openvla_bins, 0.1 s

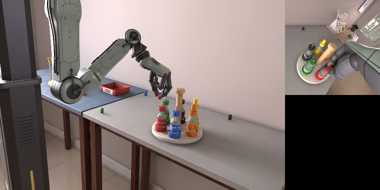R 76 -8 1191, 1 95 32, 92 11 -37, 4, tips 19 44 148, 31 66 150, 7 68 149, -13 51 67. Base. Camera 561, 4 -95 -32

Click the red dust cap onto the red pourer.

130 129 126 128 132 129 0 128 128 128 128 128 128 128 128 128 128 128 128 128 128 128
